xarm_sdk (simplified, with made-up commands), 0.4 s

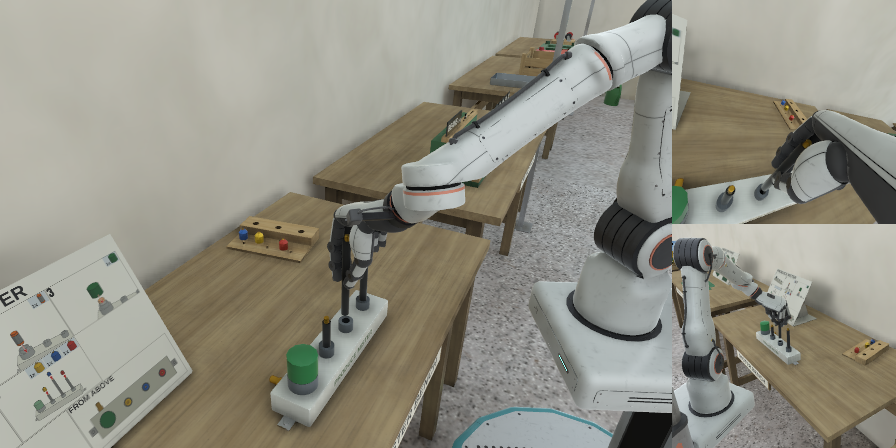R 595 36 176, 16 -1 -99, 47 -88 9, 5, tips 21 53 176, 34 77 178, 8 80 178, -14 61 80, -31 60 72. Base. Camera 585 794 697, 3 -88 -48, -100 -4 1
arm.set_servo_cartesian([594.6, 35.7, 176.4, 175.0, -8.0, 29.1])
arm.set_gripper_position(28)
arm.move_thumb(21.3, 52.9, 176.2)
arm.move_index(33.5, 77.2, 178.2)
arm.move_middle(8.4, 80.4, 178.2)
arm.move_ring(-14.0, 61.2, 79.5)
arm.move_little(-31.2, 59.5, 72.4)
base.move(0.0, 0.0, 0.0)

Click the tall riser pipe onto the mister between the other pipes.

arm.set_servo_cartesian([593.6, 36.5, 166.2, 173.1, -6.7, 29.0])
arm.set_gripper_position(0)
arm.move_thumb(22.3, 66.0, 171.9)
arm.move_index(32.1, 71.3, 176.1)
arm.move_middle(7.9, 71.6, 174.3)
arm.move_ring(-14.2, 61.6, 79.2)
arm.move_little(-30.6, 59.5, 72.5)
base.move(-0.1, 0.0, 0.0)
